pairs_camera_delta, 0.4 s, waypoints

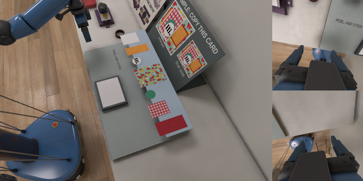R -42 411 513, -2 40 92, 29 88 -38, 90. L -258 -299 854, 1 47 88, 36 82 -44, 94. Base. Camera 1630, 3 -44 -90

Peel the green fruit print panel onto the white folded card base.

R: position x=-10 y=-58 z=+2 rotation rx=+11.0 ry=+5.9 rz=+7.8 grip=-69 | L: position x=+12 y=+9 z=-30 rotation rx=-7.5 ry=+3.2 rz=-11.7 grip=-68 | base forward=+0 left=+0 turn_left=+0.0
